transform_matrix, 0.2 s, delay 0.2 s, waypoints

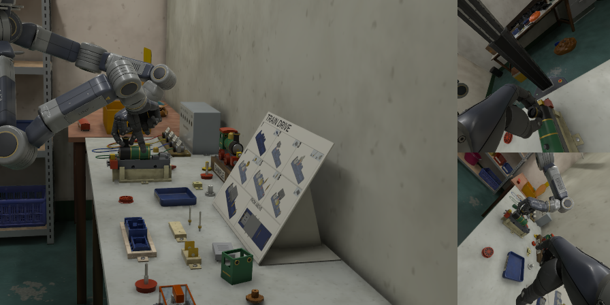R 471 -217 201, 30 14 -94, 21 96 21, 72, tips 15 -12 123, 15 106 124, 6 43 74, -10 40 67, -21 39 60. L 452 97 130, 0 0 -100, 99 10 0, 15, tips 16 -32 124, 24 -63 125, 7 -60 126, -10 -41 59, -22 -41 54. Base. Camera 269 -1730 517, 27 94 -22, 96 -27 5
right matrix: -0.931 0.208 0.299 0.471 0.259 0.955 0.143 -0.217 -0.256 0.211 -0.944 0.201; gripper: 0.072; thumb: 0.015 -0.012 0.123; index: 0.015 0.106 0.124; middle: 0.006 0.043 0.074; ring: -0.010 0.040 0.067; little: -0.021 0.039 0.060
left matrix: -0.102 0.995 -0.001 0.452 0.995 0.102 0.002 0.097 0.002 -0.001 -1.000 0.130; gripper: 0.015; thumb: 0.016 -0.032 0.124; index: 0.024 -0.063 0.125; middle: 0.007 -0.060 0.126; ring: -0.010 -0.041 0.059; little: -0.022 -0.041 0.054
base: 0.000 0.000 0.000

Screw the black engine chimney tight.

right matrix: -0.931 0.208 0.299 0.471 0.259 0.955 0.142 -0.217 -0.256 0.210 -0.944 0.201; index: 0.016 0.106 0.124; ring: -0.010 0.040 0.066
left matrix: -0.757 0.653 0.003 0.452 0.653 0.757 0.002 0.098 -0.001 0.004 -1.000 0.130; gripper: 0.021; thumb: 0.016 -0.029 0.124; index: 0.024 -0.065 0.124; middle: 0.007 -0.063 0.126; little: -0.021 -0.041 0.054
